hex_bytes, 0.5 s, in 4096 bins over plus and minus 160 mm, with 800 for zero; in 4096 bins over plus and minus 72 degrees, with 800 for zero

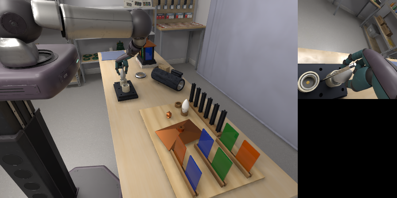R -167 455 964, -1 100 0, -97 -1 25, 9, tips 2 30 124, 29 63 126, 7 45 70, -10 42 62, -21 40 56. Base. Camera 578, 0 56 83, 100 -1 0

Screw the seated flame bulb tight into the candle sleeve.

800800800800800800FD18737EC7F17AB8207FC800800800800800800800800800800800800
